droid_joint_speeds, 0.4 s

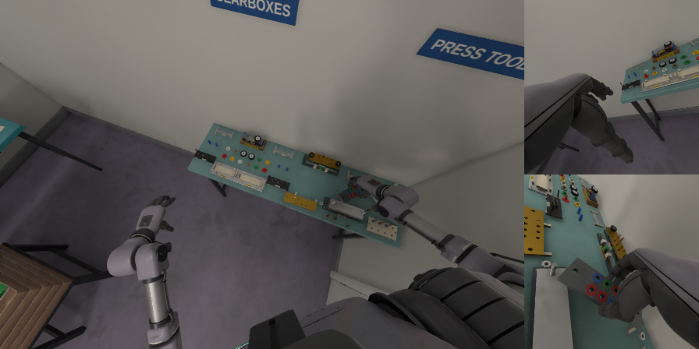R joints -41 54 99 47 -17 2, 283 -520 106, 1 0 -100, 99 14 1, 44, tips 14 16 124, 23 75 125, 5 75 126, -12 43 56, -28 40 51. L joints -14 14 123 22 -59 -7, 435 277 231, 21 -9 -97, -94 24 -22, 96, tips 15 12 123, 26 -105 124, 5 -106 125, -16 -106 122, -40 -102 103. Torso joints 645. Base. Camera 212 -19 933, 34 -12 -93, -35 -94 0

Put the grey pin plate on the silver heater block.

[0.03, 0.30, -0.06, 1.64, -0.15, -1.85, 0.70, 0.000, 0.000, 0.000, 0.000, 0.000, 0.000, 0.000, 0.000, 0.000, 0.000, 0.000, 0.000, 0.000, 0.000, 0.000, 0.00, 0.00, 0.00, 0.00, 0.00, 0.00, 0.00, 0.000, 0.000, 0.000, 0.000, 0.000, 0.000, 0.000, 0.000, 0.000, 0.000, 0.000, 0.000, 0.000, 0.000, 0.000, 0.000, 0.000, 0.000, 0.000]
